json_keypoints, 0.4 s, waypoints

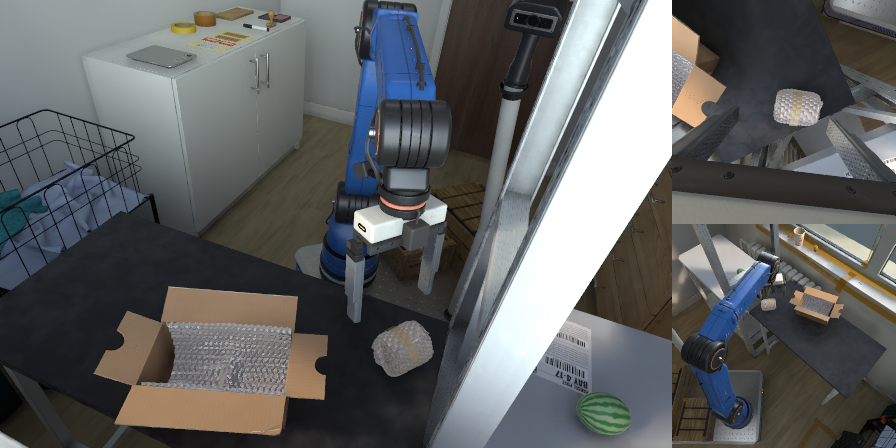R 528 540 148, -1 13 -99, -99 -11 -1, 128. Camera 827 918 659, -35 -70 -62, -92 38 8
{"arm": {"points": [528.8, 523.9, 267.0, 601.5, 548.1, 148.7, 454.5, 531.3, 147.4]}}

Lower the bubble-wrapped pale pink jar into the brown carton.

{"arm": {"points": [504.9, 524.2, 266.7, 575.6, 553.4, 148.3, 429.5, 530.1, 147.8]}}
